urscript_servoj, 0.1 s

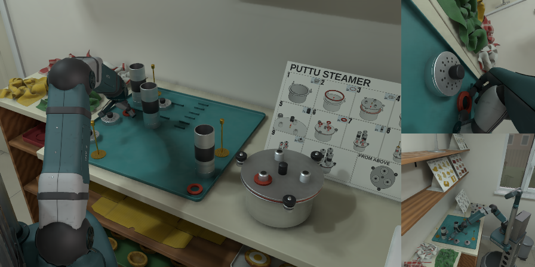R joints -62 34 91 8 -43, 385 597 10, 49 6 -87, -9 100 2, 20, tips 17 21 106, 17 69 107, 7 43 71. Torso joints 474. Base. Camera 60 -690 781, 35 75 -56, 90 -43 -2
servoj([-1.0902, 0.5901, 1.5903, 0.1385, -0.7458])
rq_move(201)
set_thumb([0.017, 0.021, 0.106])
set_index([0.017, 0.069, 0.107])
set_middle([0.007, 0.043, 0.071])
set_torso([0.474])
set_base([0.000, 0.000, 0.0000])

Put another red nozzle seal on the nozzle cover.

servoj([-1.0895, 0.5695, 1.5782, 0.1708, -0.7462])
rq_move(204)
set_index([0.017, 0.068, 0.107])
set_base([0.000, 0.000, -0.0004])
